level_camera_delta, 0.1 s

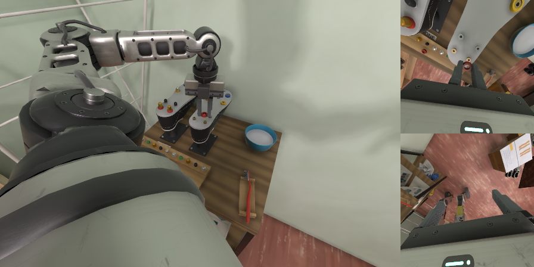R 431 267 -131, 0 100 0, 53 0 -85, 110. L 14 328 441, 0 100 -1, 99 0 -13, 21. Base. Head 58 44. Camera 530, 0 70 72, 100 0 0

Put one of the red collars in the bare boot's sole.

R500500500 L504501502501500500479 B500500500
